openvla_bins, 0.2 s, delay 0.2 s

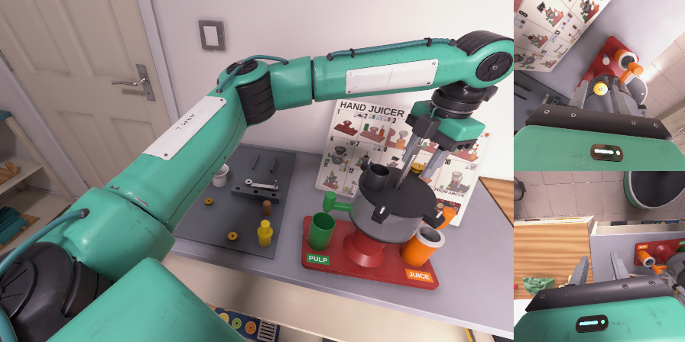R 603 102 192, 0 76 64, -99 -7 9, 43. L 344 -15 495, 0 76 64, 24 63 -74, 44. Base. Head 36 40. Camera 565, 0 -76 -64

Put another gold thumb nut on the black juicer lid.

128 128 128 128 128 128 99 127 122 122 128 108 110 103 128 128 128 128 128
